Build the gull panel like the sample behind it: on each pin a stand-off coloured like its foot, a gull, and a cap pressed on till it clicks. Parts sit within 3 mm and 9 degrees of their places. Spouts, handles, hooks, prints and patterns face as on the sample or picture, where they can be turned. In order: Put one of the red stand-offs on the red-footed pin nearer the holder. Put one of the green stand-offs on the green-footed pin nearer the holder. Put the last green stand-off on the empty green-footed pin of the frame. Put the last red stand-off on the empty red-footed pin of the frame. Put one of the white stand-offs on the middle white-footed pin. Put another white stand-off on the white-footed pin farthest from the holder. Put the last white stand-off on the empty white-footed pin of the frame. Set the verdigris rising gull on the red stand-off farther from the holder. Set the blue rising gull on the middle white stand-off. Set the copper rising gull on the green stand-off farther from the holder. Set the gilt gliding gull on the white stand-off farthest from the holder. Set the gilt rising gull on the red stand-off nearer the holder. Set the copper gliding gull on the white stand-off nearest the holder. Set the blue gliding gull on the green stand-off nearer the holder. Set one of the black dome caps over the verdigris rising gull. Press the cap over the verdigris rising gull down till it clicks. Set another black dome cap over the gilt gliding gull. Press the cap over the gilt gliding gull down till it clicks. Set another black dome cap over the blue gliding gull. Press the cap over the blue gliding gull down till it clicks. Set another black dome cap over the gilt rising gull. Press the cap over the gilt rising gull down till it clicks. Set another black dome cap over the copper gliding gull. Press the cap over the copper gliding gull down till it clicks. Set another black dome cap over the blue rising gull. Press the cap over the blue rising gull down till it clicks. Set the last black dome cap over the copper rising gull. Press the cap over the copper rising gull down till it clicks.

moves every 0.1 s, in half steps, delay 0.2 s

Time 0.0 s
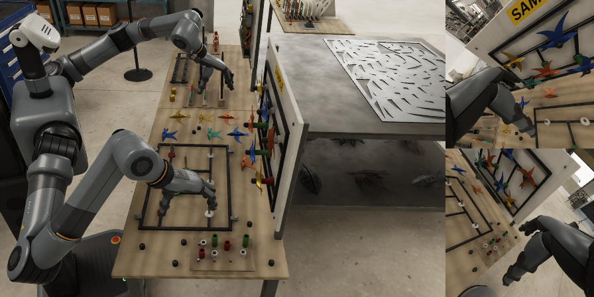C538 R488653387501600500591500542096t517487622i529606624m506607625r482607621e405666352 L502636510500600501409500459096t517513622i529394623m506393625r482393621e413610556

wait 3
Re496496502 Le500494502
Re492494501 Le502492504
Re490492503 Le501490506
Re488492503 Le501488506
Re486488502 L500502502e499484508
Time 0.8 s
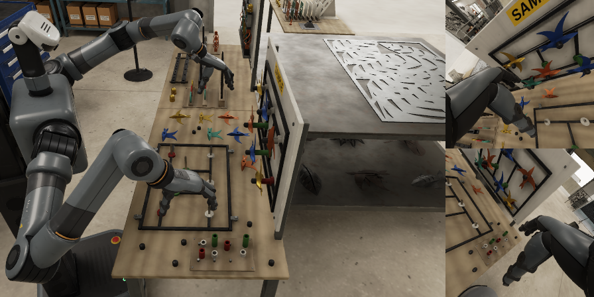C538 R488653387500600500591500542096t517487622i529606624m506607625r482607621e404665353 L502636510500600501409500459096t517513622i529394623m506393625r482393621e413609557

R498502500e484488502 Le499484508
Re483486504 Le501482508
Re481482504 Le501480508
Re479478506 L498502500e501478508
